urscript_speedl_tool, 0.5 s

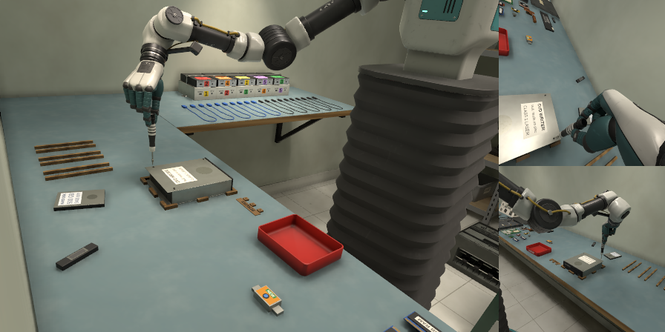R -216 261 836, 3 100 -6, -16 -6 -99, 3, tips 18 34 124, 16 61 126, 6 43 66, -9 41 59, -20 38 55. Base. Camera 1226, 4 40 92, 100 -9 0

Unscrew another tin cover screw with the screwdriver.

speedl(in_tool([0.006, -0.006, -0.003, -0.06, -0.10, 1.50]), a=5)
rq_move(255)
set_thumb([0.000, 0.000, 0.000])
set_index([0.000, 0.000, 0.000])
set_middle([0.000, 0.000, 0.000])
set_ring([0.000, 0.000, 0.000])
set_little([0.000, 0.000, 0.000])
set_base([0.000, 0.000, 0.000])
